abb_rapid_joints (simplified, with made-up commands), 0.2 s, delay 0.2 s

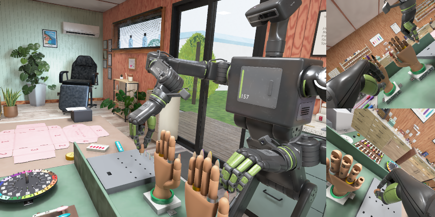R joints 97 30 -104 102 55 -70 84, 545 -84 964, 2 1 -100, 100 -4 2, 0, tips 15 36 124, 16 55 126, 7 44 65, -10 41 57, -21 40 52. L joints 37 68 -72 135 -29 -49 93, 451 176 939, 63 -19 -75, -72 21 -66, 8, tips 15 -36 124, 21 -58 125, 4 -58 125, -12 -58 122, -28 -60 109. Torso joints 425. Camera 858 461 1218, -57 -80 -21, -82 57 6
T_ROB_R: MoveAbsJ [97.4,30.3,-104.0,102.5,55.4,-70.3,84.1], v10, fine, tool0;
T_ROB_R: g_MoveTo 0.0;
T_ROB_R: Set_thumb [15.0,35.6,124.3];
T_ROB_R: Set_index [16.1,55.4,125.6];
T_ROB_R: Set_middle [6.7,43.7,65.2];
T_ROB_R: Set_ring [-10.1,40.8,57.3];
T_ROB_R: Set_little [-21.4,40.3,52.5];
T_ROB_L: MoveAbsJ [36.7,68.0,-72.4,134.6,-29.2,-49.2,92.8], v10, fine, tool0;
T_ROB_L: g_MoveTo 7.7;
T_ROB_L: Set_thumb [14.8,-35.8,124.2];
T_ROB_L: Set_index [21.0,-58.4,125.0];
T_ROB_L: Set_middle [4.1,-58.5,125.3];
T_ROB_L: Set_ring [-12.5,-58.5,121.9];
T_ROB_L: Set_little [-27.8,-60.5,109.0];
Set_torso [424.8];

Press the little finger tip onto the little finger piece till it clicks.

T_ROB_R: MoveAbsJ [104.0,22.8,-98.8,101.1,62.9,-78.8,85.5], v300, fine, tool0;
T_ROB_R: Set_thumb [16.1,47.3,120.5];
T_ROB_R: Set_index [18.1,44.3,121.2];
T_ROB_R: Set_middle [6.8,44.7,62.8];
T_ROB_R: Set_ring [-10.3,41.5,56.5];
T_ROB_R: Set_little [-21.1,40.7,51.3];
T_ROB_L: MoveAbsJ [36.9,68.1,-72.3,134.8,-28.9,-49.3,92.6], v10, fine, tool0;
T_ROB_L: g_MoveTo 7.5;
T_ROB_L: Set_thumb [14.6,-35.5,123.7];
T_ROB_L: Set_index [21.0,-58.5,125.0];
T_ROB_L: Set_middle [4.1,-58.4,125.9];
Set_torso [423.8];
